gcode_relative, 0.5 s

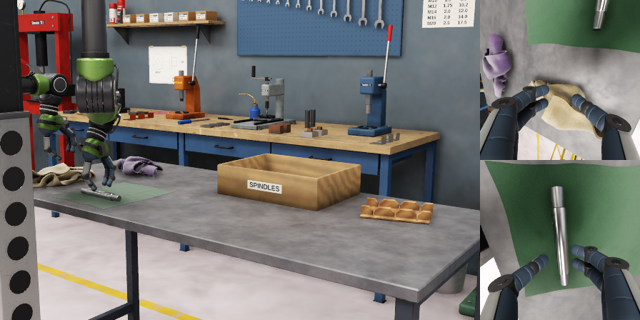R 257 -4 50, 15 0 -99, 99 -1 15, 34, tips 0 -26 145, 12 25 146, -12 25 147. L 289 218 126, 42 0 -91, -91 0 -42, 34, tips 0 26 146, 12 -25 147, -12 -25 146. Base. Camera -970 -1495 458, 78 60 -17, 61 -80 0

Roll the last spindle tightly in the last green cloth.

T1 G91 G1 X-14.4 Y-26.3 Z1.8 A0.0 B0.0 C0.0 S33.6
T2 G91 G1 X-27.6 Y-42.0 Z-33.8 A-0.2 B7.1 C0.4 S34.0
